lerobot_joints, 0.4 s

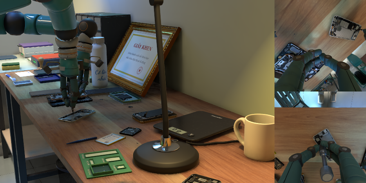R joints 130 54 -110 103 104 -62 -24, 500 -106 62, 1 0 -100, -6 100 0, 3, tips 0 -9 145, 12 9 146, -12 13 145. L joints 107 35 -73 60 -77 93 -90, 562 49 56, -29 -12 -95, -70 -65 29, 0, tips 0 6 145, 12 -4 146, -12 -3 146. Torso joints 380. Base. Camera 172 -1256 391, 43 87 -25, 90 -45 -2
{"right_j1.pos": 130.0, "right_j2.pos": 53.8, "right_j3.pos": -109.6, "right_j4.pos": 103.3, "right_j5.pos": 103.8, "right_j6.pos": -62.1, "right_j7.pos": -23.7, "right_grip.pos": 2, "right_thumb_x.pos": 0.0, "right_thumb_y.pos": -9.2, "right_thumb_z.pos": 145.0, "right_index_x.pos": 11.5, "right_index_y.pos": 8.8, "right_index_z.pos": 145.9, "right_middle_x.pos": -11.5, "right_middle_y.pos": 13.1, "right_middle_z.pos": 145.5, "left_j1.pos": 106.9, "left_j2.pos": 35.2, "left_j3.pos": -72.9, "left_j4.pos": 59.9, "left_j5.pos": -77.3, "left_j6.pos": 92.9, "left_j7.pos": -90.2, "left_grip.pos": 0, "left_thumb_x.pos": 0.0, "left_thumb_y.pos": 5.7, "left_thumb_z.pos": 145.1, "left_index_x.pos": 11.5, "left_index_y.pos": -3.9, "left_index_z.pos": 146.3, "left_middle_x.pos": -11.5, "left_middle_y.pos": -3.2, "left_middle_z.pos": 146.3, "t1.pos": 379.6, "forward.pos": 0.0, "left.pos": 0.0, "turn_left.pos": 0.0}

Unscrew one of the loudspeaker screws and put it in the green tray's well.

{"right_j1.pos": 132.5, "right_j2.pos": 52.3, "right_j3.pos": -113.5, "right_j4.pos": 103.1, "right_j5.pos": 105.9, "right_j6.pos": -59.4, "right_j7.pos": 17.3, "right_grip.pos": 0, "right_thumb_x.pos": 0.0, "right_thumb_y.pos": 11.5, "right_thumb_z.pos": 134.1, "right_index_x.pos": 11.5, "right_index_y.pos": -1.9, "right_index_z.pos": 141.1, "right_middle_x.pos": -11.5, "right_middle_y.pos": -8.3, "right_middle_z.pos": 135.1, "left_j1.pos": 106.6, "left_j2.pos": 35.1, "left_j3.pos": -73.0, "left_j4.pos": 59.7, "left_j5.pos": -77.3, "left_j6.pos": 92.7, "left_j7.pos": -90.4, "left_grip.pos": 0, "left_thumb_x.pos": 0.0, "left_thumb_y.pos": 3.9, "left_thumb_z.pos": 144.4, "left_index_x.pos": 11.5, "left_index_y.pos": -2.4, "left_index_z.pos": 145.4, "left_middle_x.pos": -11.5, "left_middle_y.pos": -1.6, "left_middle_z.pos": 145.9, "t1.pos": 381.6, "forward.pos": 0.2, "left.pos": 0.0, "turn_left.pos": 0.0}
